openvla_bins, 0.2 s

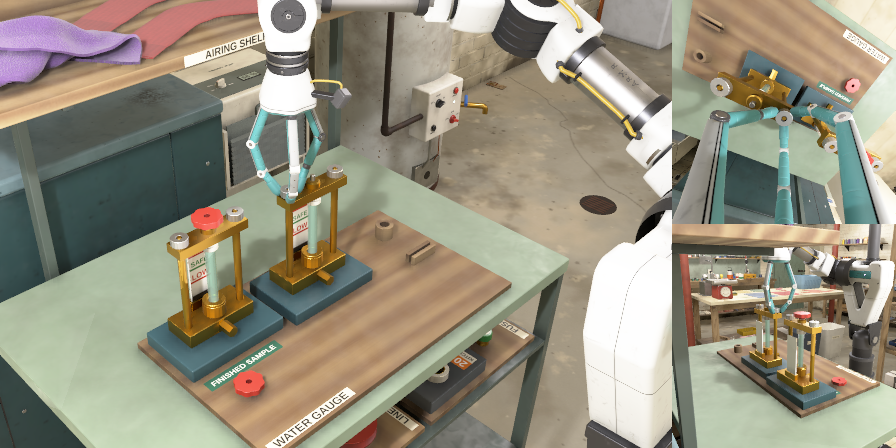R -73 -52 1253, -2 83 56, -75 36 -56, 20, tips 0 -16 198, 14 9 199, -14 8 199. Base. Camera 889, 2 -83 -56

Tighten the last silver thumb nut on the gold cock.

129 128 128 128 131 130 31 128 123 130 135 131 130 121 132 130 128 128 128
